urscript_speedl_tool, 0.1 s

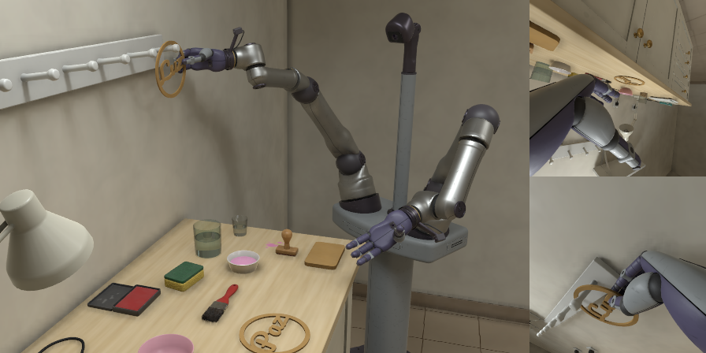R -240 198 1628, -41 6 -91, -91 -4 41, 1, tips 16 43 137, 23 60 138, 5 60 138, -13 62 133. L 264 584 1201, -41 -30 -86, 74 -66 -12, 106, tips 17 13 136, 28 -115 137, 6 -116 138, -18 -116 134. Camera 732, 0 32 95, 100 1 0

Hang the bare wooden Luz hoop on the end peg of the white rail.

speedl(in_tool([0.000, 0.000, 0.000, 0.00, 0.00, 0.00]), a=5) # right
rq_move(248) # right
set_thumb([-0.002, -0.019, 0.002]) # right
set_index([0.000, 0.010, 0.002]) # right
set_middle([0.000, 0.018, 0.003]) # right
set_ring([0.000, 0.011, 0.000]) # right
speedl(in_tool([0.000, 0.000, 0.000, 0.00, 0.00, 0.00]), a=5) # left
rq_move(0) # left
set_thumb([0.000, 0.000, 0.000]) # left
set_index([0.000, 0.000, 0.000]) # left
set_middle([0.000, 0.000, 0.000]) # left
set_ring([0.000, 0.000, 0.000]) # left
